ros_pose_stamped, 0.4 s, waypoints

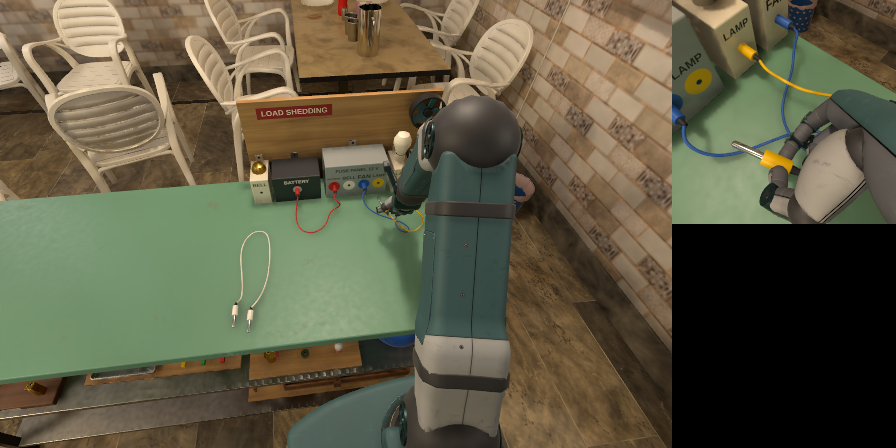R 617 -153 71, 44 47 -77, 17 -88 -44, 2, tips 18 34 106, 19 56 107, 6 45 63. Base. Head -15 49. Camera 16 153 769, 64 -17 -75, -26 -97 0
pose: {position: {x: 0.6171, y: -0.1530, z: 0.0709}, orientation: {x: -0.940, y: -0.030, z: -0.240, w: 0.242}}
gripper: {position: 0.0020}
thumb: {thumb_x: 0.0185, thumb_y: 0.0337, thumb_z: 0.1065}
index: {index_x: 0.0188, index_y: 0.0564, index_z: 0.1074}
middle: {middle_x: 0.0065, middle_y: 0.0450, middle_z: 0.0626}
base: {forward: 0.0000, left: 0.0000, turn_left: 0.000}
head: {pan: -0.263, tilt: 0.848}

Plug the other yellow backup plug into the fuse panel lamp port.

pose: {position: {x: 0.6680, y: -0.1717, z: 0.0643}, orientation: {x: -0.925, y: 0.123, z: -0.216, w: 0.286}}
gripper: {position: 0.0000}
thumb: {thumb_x: 0.0195, thumb_y: 0.0467, thumb_z: 0.0995}
index: {index_x: 0.0206, index_y: 0.0454, index_z: 0.1014}
middle: {middle_x: 0.0065, middle_y: 0.0447, middle_z: 0.0632}
base: {forward: -0.0001, left: 0.0000, turn_left: 0.000}
